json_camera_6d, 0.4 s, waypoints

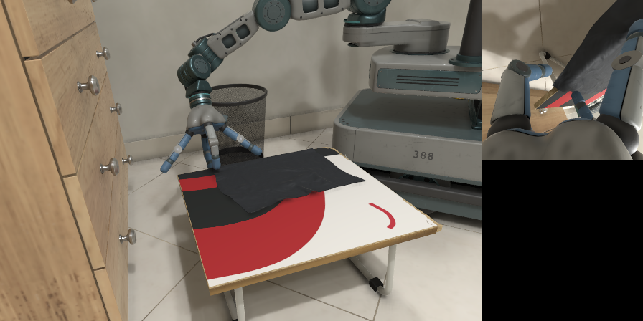R -71 13 891, 22 97 -13, 20 -18 -96, 59, tips 0 -39 158, 124 0 138, 0 39 158, -124 0 138. Camera 609, -6 -90 -44
{"arm": {"position": [-0.071, 0.013, 0.891], "rotation": [0.956, -0.181, 0.231, 0.200, -0.179, -0.963], "gripper": 0.059, "thumb": [0.000, -0.039, 0.158], "index": [0.124, 0.000, 0.138], "middle": [0.000, 0.039, 0.158], "ring": [-0.124, 0.000, 0.138]}}

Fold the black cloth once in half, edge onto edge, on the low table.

{"arm": {"position": [-0.067, 0.021, 0.874], "rotation": [0.957, -0.177, 0.231, 0.200, -0.177, -0.964], "gripper": 0.060, "thumb": [0.000, -0.039, 0.158], "index": [0.123, 0.000, 0.138], "middle": [0.000, 0.040, 0.158], "ring": [-0.124, 0.000, 0.139]}}
